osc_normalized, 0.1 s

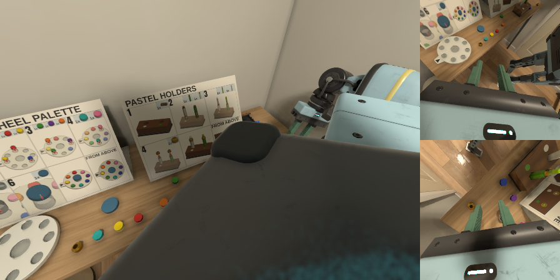R 118 -590 124, 15 32 -94, 81 51 30, 37. L 412 296 249, 7 -77 -63, -99 -10 2, 34. Base. Head -54 46. Camera 121 -66 547, 41 -57 -72, -81 -58 0

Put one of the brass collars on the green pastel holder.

[-0.037, -0.036, -0.044, -0.075, 0.010, 0.086, 0.33, 0.000, 0.000, 0.000, 0.000, 0.000, 0.000, 0.39, 0.000, 0.000, 0.000, 0.000, 0.000]
